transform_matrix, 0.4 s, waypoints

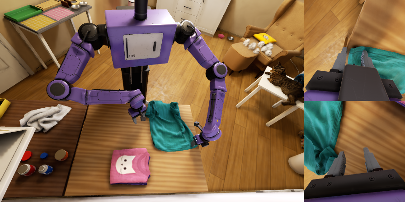R 367 -67 104, 11 8 -99, 37 -93 -3, 48. L 575 275 13, -1 -5 -100, 0 -100 5, 40. Base. Camera 743 -157 883, -52 22 -82, 25 96 10
right matrix: 0.922 0.369 0.113 0.367 0.363 -0.929 0.076 -0.067 0.133 -0.029 -0.991 0.104; gripper: 0.048
left matrix: 1.000 -0.003 -0.007 0.575 -0.003 -0.999 -0.052 0.275 -0.006 0.052 -0.999 0.013; gripper: 0.040
base: 0.000 0.000 0.000

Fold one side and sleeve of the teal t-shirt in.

right matrix: 0.922 0.369 0.112 0.368 0.363 -0.929 0.076 -0.067 0.132 -0.029 -0.991 0.104
left matrix: 1.000 -0.003 -0.007 0.575 -0.003 -0.999 -0.052 0.270 -0.007 0.052 -0.999 0.011; gripper: 0.026
